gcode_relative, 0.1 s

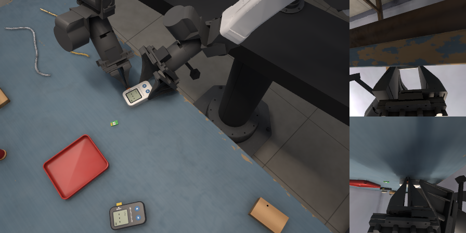R 429 -217 13, 25 62 -74, -92 38 1, 4. L 405 -160 11, 86 -35 -38, 38 93 0, 49. Camera 609 123 623, -28 -26 -92, -62 78 -3

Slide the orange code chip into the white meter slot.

T1 G91 G1 X-1.2 Y-1.8 Z0.9 A-0.1 B0.1 C0.1 S3.9
T2 G91 G1 X0.5 Y0.9 Z0.1 A0.1 B-0.1 C0.3 S39.1
